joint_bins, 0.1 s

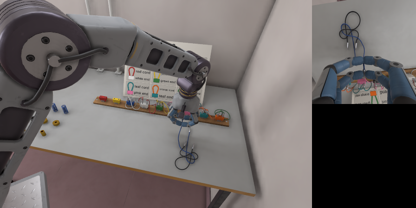R joints -8 35 85 2 58 -127, 935 91 103, 3 3 -100, -69 73 0, 0, tips 18 -7 130, 18 6 131, -18 9 131, -18 -9 131. Torso joints 300. Camera 601 -259 622, 38 63 -67, 87 -49 3

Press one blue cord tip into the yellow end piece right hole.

128 128 128 128 128 128 0 128 128 128 128 128 128 128 128 128 128 128 128 128
